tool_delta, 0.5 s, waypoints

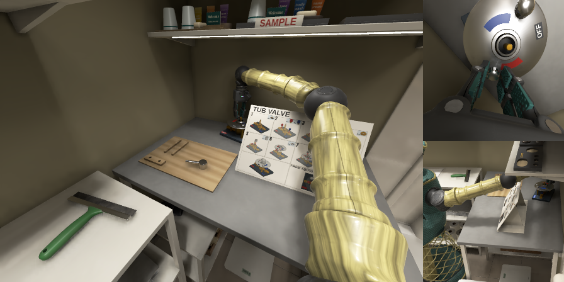R 170 373 943, -1 100 0, -98 -1 -17, 28. Base. Head -30 31. Camera 495, 0 52 86, 100 0 0

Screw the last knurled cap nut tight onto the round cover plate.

R500500500501500506490
